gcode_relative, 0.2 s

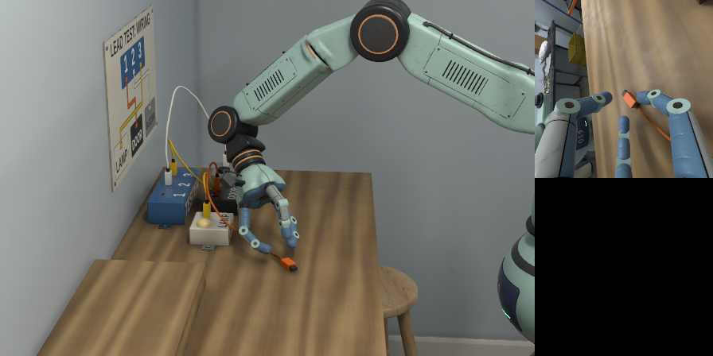R 467 42 897, -41 65 -64, 34 -54 -77, 41, tips 0 -28 147, 25 15 146, -24 14 147. Base. Camera 384 1512 1557, 7 -94 -34, -100 -7 0

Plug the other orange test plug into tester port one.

G91 G1 X-5.2 Y5.7 Z-9.5 A1.5 B0.9 C0.0 S33.0
M100 (thumb) 0.0 1.5 0.0
M100 (index) -2.4 -1.3 0.0
M100 (middle) 1.5 -0.6 0.0
